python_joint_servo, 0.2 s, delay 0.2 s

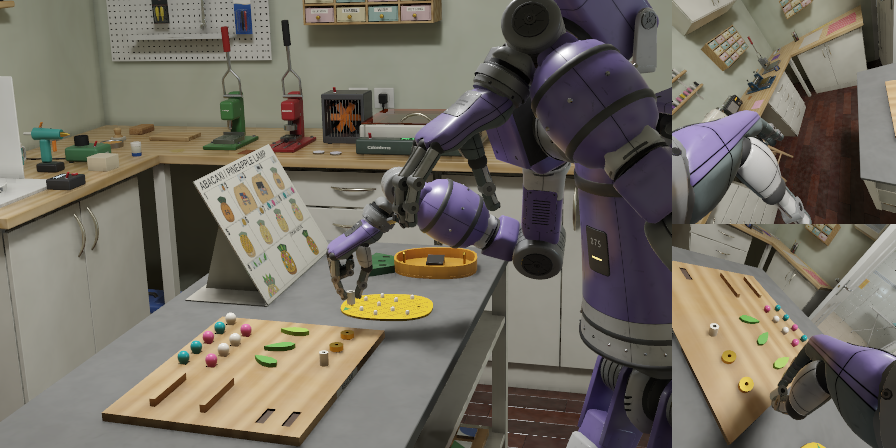R joints -8 20 44 128 38 -84 -5, 284 -434 950, 0 1 -100, 97 -25 0, 3, tips 16 33 124, 16 58 125, 6 45 63, -10 43 56. L joints 90 52 -34 119 70 -114 48, 427 234 1281, 0 0 -100, -100 0 0, 96, tips 15 12 123, 21 -106 124, 4 -106 125, -13 -107 122. Torso joints 518. Base. Camera 954 1235 1569, -35 -90 -26, -93 37 -4
right.servo_j([-0.148, 0.354, 0.760, 2.236, 0.659, -1.464, -0.080])
right.gripper.move(0.003)
right.move_thumb(0.016, 0.033, 0.124)
right.move_index(0.016, 0.058, 0.125)
right.move_middle(0.006, 0.045, 0.063)
right.move_ring(-0.010, 0.043, 0.056)
left.servo_j([1.564, 0.914, -0.590, 2.077, 1.220, -1.983, 0.836])
left.gripper.move(0.096)
left.move_thumb(0.015, 0.012, 0.123)
left.move_index(0.021, -0.106, 0.124)
left.move_middle(0.004, -0.106, 0.125)
left.move_ring(-0.013, -0.107, 0.122)
torso.move(0.518)
base.move(0.000, 0.000, 0.000)

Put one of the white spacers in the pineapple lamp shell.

right.servo_j([-0.184, 0.275, 1.015, 2.185, 0.471, -1.474, 0.142])
right.gripper.move(0.000)
right.move_thumb(0.016, 0.044, 0.120)
right.move_index(0.018, 0.047, 0.122)
left.servo_j([1.565, 0.913, -0.591, 2.077, 1.219, -1.983, 0.836])
